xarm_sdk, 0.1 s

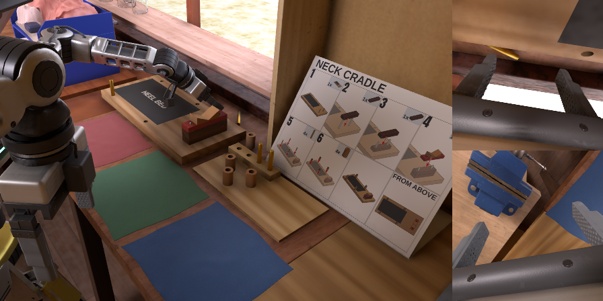R 302 -159 1155, 0 0 -100, 0 100 0, 110. L 397 607 951, 55 39 -74, -57 82 0, 78. Base. Camera 520 -501 1517, -6 83 -56, 100 8 1
right.set_servo_cartesian([302.3, -158.9, 1155.3, -180.0, 0.0, -180.0])
right.set_gripper_position(850)
left.set_servo_cartesian([397.1, 606.9, 950.9, 179.8, 42.6, -145.2])
left.set_gripper_position(603)
base.move(0.0, 0.0, 0.0)

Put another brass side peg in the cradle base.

right.set_servo_cartesian([302.4, -158.8, 1155.3, -180.0, 0.0, -180.0])
left.set_servo_cartesian([400.7, 611.2, 948.9, 180.2, 43.0, -145.4])
